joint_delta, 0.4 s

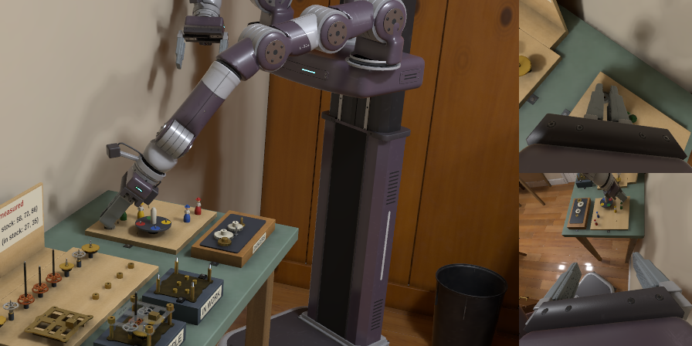R joints 27 -9 43 139 99 41 14, 310 -150 281, 47 50 -73, 70 -71 -4, 94. L joints -6 97 -8 49 62 20 95, 695 61 35, 49 -35 -80, -57 -82 0, 13. Torso joints 815. Base. Camera 1569 1515 779, -62 -70 -35, -76 64 6

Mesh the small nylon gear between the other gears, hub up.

R500501500499500500500500 L500486504514508499492493 B500500500
